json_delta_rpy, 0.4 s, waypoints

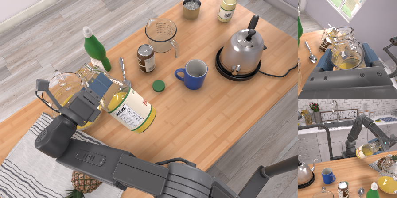R 466 3 279, 21 -98 1, -63 -13 77, 74. Camera 146 99 762, 35 -28 -89, -72 -69 -7

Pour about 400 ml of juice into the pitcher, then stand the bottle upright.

{"arm": {"position": {"x": -40.2, "y": -38.6, "z": 1.3}, "rotation": {"roll": 2.0, "pitch": -10.9, "yaw": -7.4}, "grip": 0.68}}
